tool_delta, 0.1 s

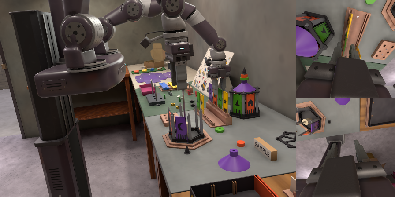R 74 179 760, 0 100 0, 15 0 -99, 52. L 304 340 1189, 0 100 0, -99 0 -13, 26. Base. Camera 475, -3 27 96, 99 11 0

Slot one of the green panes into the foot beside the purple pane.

R500500500 L499500500500500500474 B500500500
